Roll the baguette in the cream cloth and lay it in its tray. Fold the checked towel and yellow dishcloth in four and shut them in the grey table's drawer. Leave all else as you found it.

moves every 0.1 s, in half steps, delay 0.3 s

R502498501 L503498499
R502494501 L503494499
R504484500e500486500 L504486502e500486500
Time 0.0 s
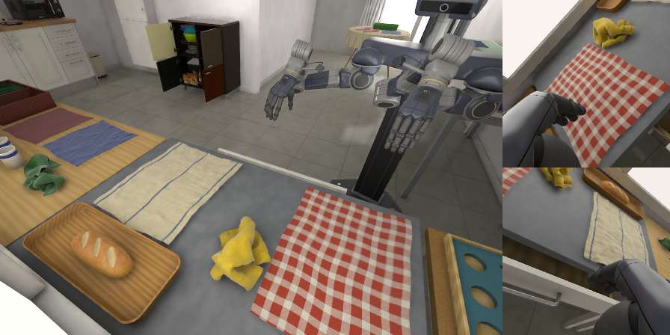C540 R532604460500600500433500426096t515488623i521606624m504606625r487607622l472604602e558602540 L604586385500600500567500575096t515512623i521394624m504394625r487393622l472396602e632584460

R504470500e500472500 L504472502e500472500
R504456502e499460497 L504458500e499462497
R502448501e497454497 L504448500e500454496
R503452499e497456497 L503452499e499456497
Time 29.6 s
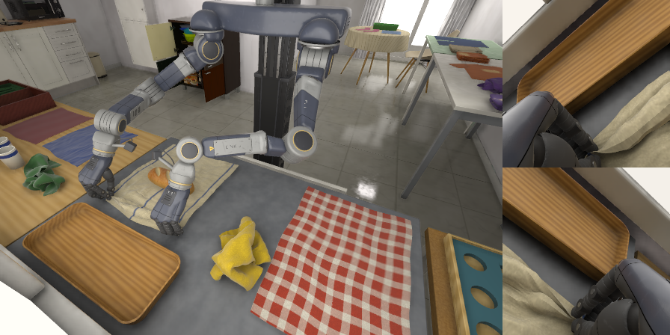C540 R384637375500600500453500412000t516537625i523549625m504547624r487547621l472549609e397592477 L444638344500600500547500588000t515467623i518454624m504455624r488453622l473451610e534593384

R526448540 L519448540
R527442543 L522442543
R531438549 L526438549
R533438559 L531440558e512490492
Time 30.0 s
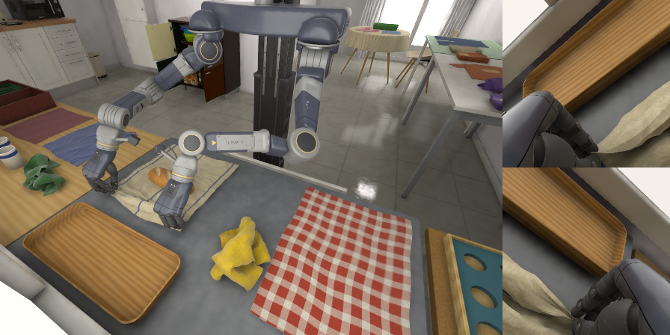C540 R387633379500600500453500412000t516537625i523549625m504547624r487547621l472549609e395592481 L446633349500600500547500588000t515467623i518454624m504455624r488453622l473451610e537593383

R537450569 L538450567e516494494
R541464575e501500551 L541464575e515504500
R544484582e509510559 L544484582e516518509
R546502582e521522565 L544502583e518526515
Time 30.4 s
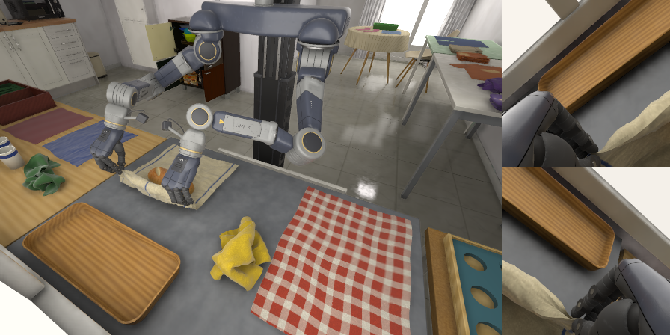C540 R393620390500600500453500412000t516537625i523549625m504547624r487547621l472549609e394590489 L451620359500600500546500589000t515467623i518454624m504455624r488453622l473451610e540593382

R543522579e531530567 L542524578e519532522
R539536570e539532568 L538536572e522536525
R531542553 L530542555e522534525
R521540536 L520542538e519526522
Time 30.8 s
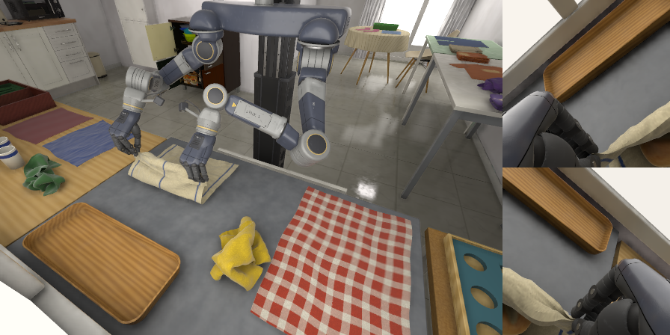C540 R402616407500600500453499412000t516537625i523549625m504547624r487547621l472549609e396593502 L460616376499600500547501589000t515467623i518454624m504455624r488453622l473451610e544596383

R511532518 L511532518
R506520507 L506522507
R502510501
hold
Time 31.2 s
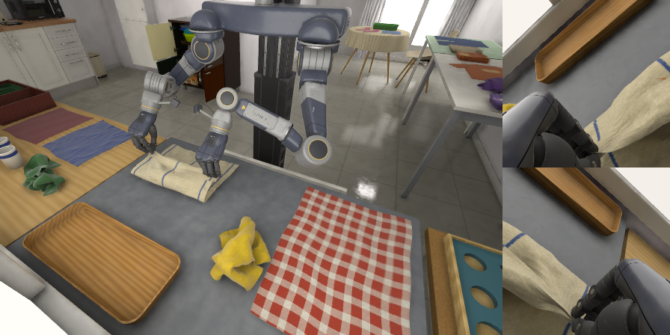C540 R408624419500600500453500412000t516537625i523549625m504547624r487547621l472549609e405599515 L467624388500600500546500589000t515467623i518454624m504455624r488453622l473451610e549603389

hold
L502500501
hold
hold
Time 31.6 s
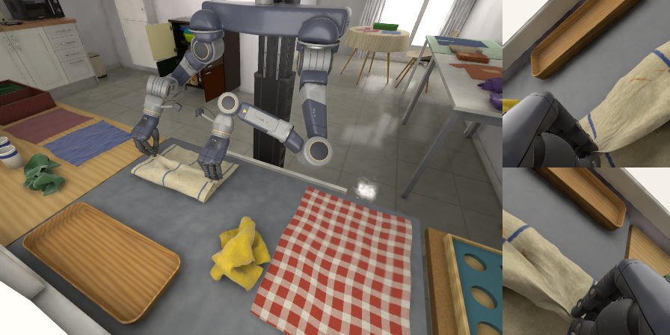C540 R409627420500600500453500412000t516537625i523549625m504547624r487547621l472549609e406600517 L467627389500600500547500589000t515467623i518454624m504455624r488453622l473451610e550604390

Rt501517494i497493497m500500499r500504501l499503501 Lt502486496i502506498m501499500r499496500l498497500
Rt500501498i498507501m499512501r499515502l498514502 Lt501499499i502493501m500485502r499483502l496486502
Rt499483500i499525501m500523502r499524502l499526501 Lt500514501i502473502m499471502r499474501l497475501
Rt500478500i500528500m500525501r500523500l501527499 Lt500518501i501470501m500470501r500473501l500476500
Rt500478500i499525498m500517500r501515499 Lt500518501i501475499m500481499r501484499
Rt500489500i499512498m500511499r501508499l502509498 Lt500509500m501491499r501492498l502492499
Rt500497500r501506499 Lt500503500l502494499
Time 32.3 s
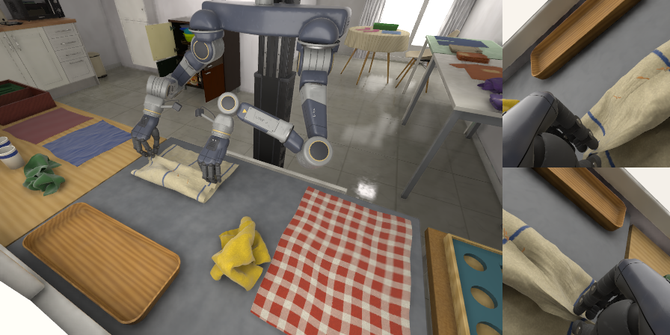C540 R409627420500600500453500412016t515531624i521561627m504563626r486565623l470567611e406600517 L467627389500600500547500589019t515472624i520440627m503436626r486434623l469433611e550604390

Lr500498499
hold
Rr500501500
hold
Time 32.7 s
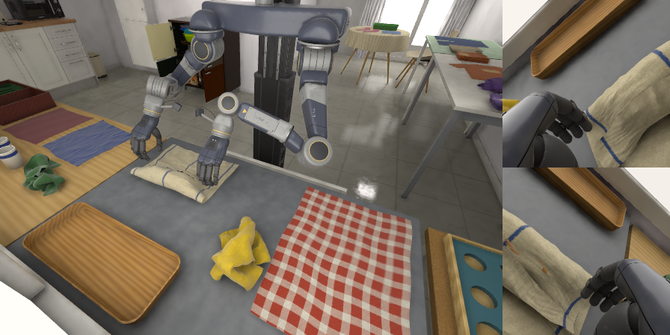C540 R409627420500600500453500412049t515515624i521579625m504578625r488577622l472581609e406600517 L467627389500600500547500588048t515485624i521422625m504422625r487422621l472421610e550604390

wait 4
R503498503 L502498501
R504492506 L505492504
R507482510 L507482510
R510466516500498500500 L508466517500502500500
R512450521500496500500 L510450522500506500500
R515446524500486500500 L514448528500516500500
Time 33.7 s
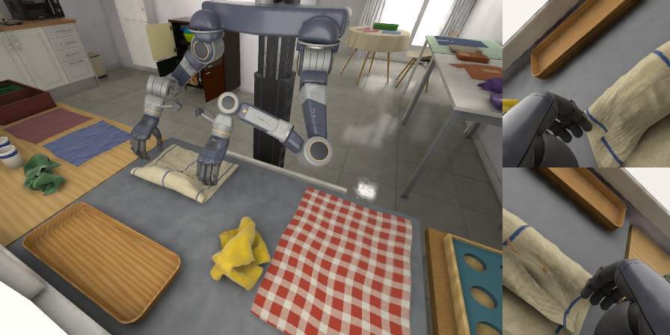C540 R409627420500600500453500412048t515515624i521579625m504578625r488579622l472581609e406600517 L467627389500600500547500588048t515485624i521422625m504422625r487421621l472419609e550604390

R520458529500470500500 L515458535500528500500
R525478538500456500500 L517478545500542500500e524492491
R528498541500446500500 L518498552500554500500e545498498
R529510542500440500500 L517512554500560500500e557506506
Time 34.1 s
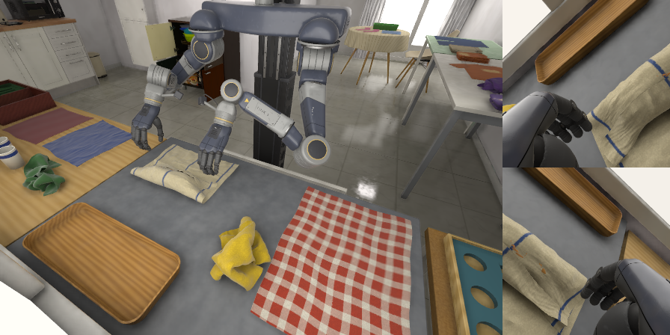C540 R411618424500600500458500409048t515515624i521579625m504578625r488579622l472581609e404597519 L469618394500600500552500586048t515485624i521422625m504422625r487421621l472419609e547602388

R528518541500438500500 L515518553500562500500e557508510
R527524538500438500500 L515524549500560500500e559506511
R524528535500438500500 L514530546502560501500e559502511
R521534531500438500500 L512534541502560501500
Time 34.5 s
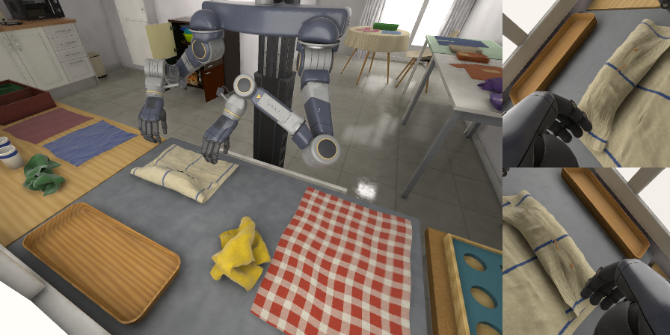C540 R417616433500600500495500400048t515515624i521579625m504578625r488579622l472581609e409592531 L473616404500600500580500560048t515485624i521422625m504422625r487421621l472419609e555601387

R518540528500438500500 L511538534500558500500
R514546522500440500500 L510546526500554500500
R510552516500444500500 L509554519502550501500
R508552510500454500500 L506554511502540501500
